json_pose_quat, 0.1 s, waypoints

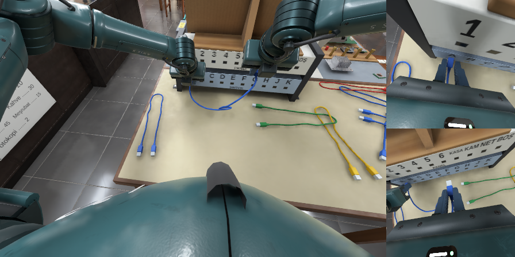R 546 -110 192, 60 -1 -80, -1 -100 1, 13. L 633 95 77, 58 0 -82, 0 -100 0, 19. Base. Head 8 52. Camera 104 11 466, 61 9 -79, 14 -99 0
{"right": {"position": [0.546, -0.110, 0.192], "rotation": [0.005, 0.950, -0.001, 0.314], "gripper": 0.013}, "left": {"position": [0.633, 0.095, 0.077], "rotation": [0.000, -0.953, -0.001, -0.304], "gripper": 0.019}, "base": [0.000, 0.000, 0.000], "head": [0.140, 0.908]}

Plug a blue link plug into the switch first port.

{"right": {"position": [0.545, -0.111, 0.192], "rotation": [0.005, 0.950, -0.006, 0.313], "gripper": 0.000}, "left": {"position": [0.633, 0.094, 0.077], "rotation": [-0.001, -0.953, -0.001, -0.304]}, "head": [0.137, 0.903]}
